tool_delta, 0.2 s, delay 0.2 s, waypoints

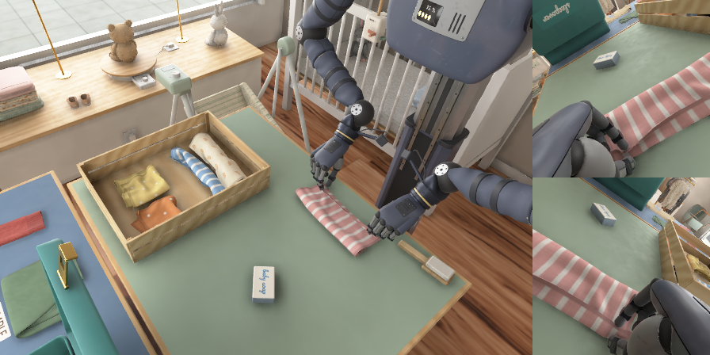R 196 782 723, -2 99 -15, -82 -10 -57, 3, tips 15 34 124, 16 60 125, 7 42 69, -10 40 62, -21 39 56. L 309 783 569, -21 97 11, 83 11 55, 2, tips 16 -35 124, 16 -59 125, 7 -44 70, -10 -41 61, -22 -40 55. Base. Camera 1604, 2 72 69, 100 -3 0

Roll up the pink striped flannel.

R500498499500500500508t500496500i499505500m500501505r500500502l500500502 L501502499502500500509t499506500i499494500m499500504r500501505l501501505 B500500501
